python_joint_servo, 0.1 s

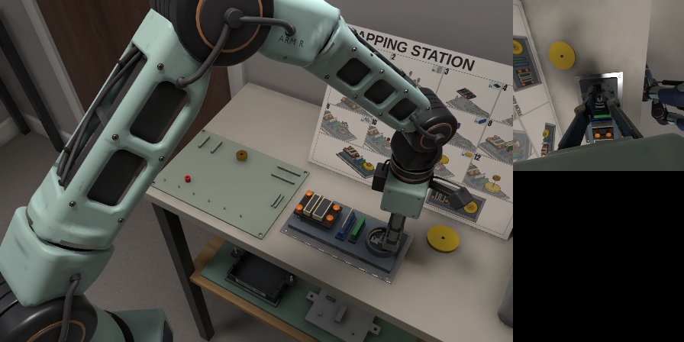R joints 50 45 -18 94 19 44 37, 270 -478 49, 0 0 -100, -91 42 -1, 15. Torso joints 334. Base. Camera -205 -255 775, 67 1 -74, -5 -100 -6
arm.servo_j([0.877, 0.781, -0.322, 1.643, 0.332, 0.767, 0.653])
arm.gripper.move(0.015)
torso.move(0.334)
base.move(0.000, 0.000, 0.000)

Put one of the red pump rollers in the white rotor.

arm.servo_j([0.879, 0.784, -0.320, 1.644, 0.334, 0.764, 0.650])
arm.gripper.move(0.026)
